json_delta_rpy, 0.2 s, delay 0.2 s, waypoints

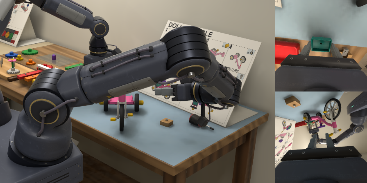R 464 -214 140, -5 96 -26, -99 -1 17, 30. L 552 170 36, 0 0 -100, -100 -3 0, 65. Base. Camera -520 -1000 618, 69 63 -36, 68 -73 3

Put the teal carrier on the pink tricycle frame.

{"right": {"position": {"x": -0.1, "y": -0.1, "z": -0.1}, "rotation": {"roll": 0.3, "pitch": 0.0, "yaw": 0.1}}, "left": {"position": {"x": -13.3, "y": -44.0, "z": 65.7}, "rotation": {"roll": 0.0, "pitch": 0.0, "yaw": -11.4}, "grip": 0.49}, "base": {"forward": 0.1, "left": 0.0, "turn_left": 0.0}}
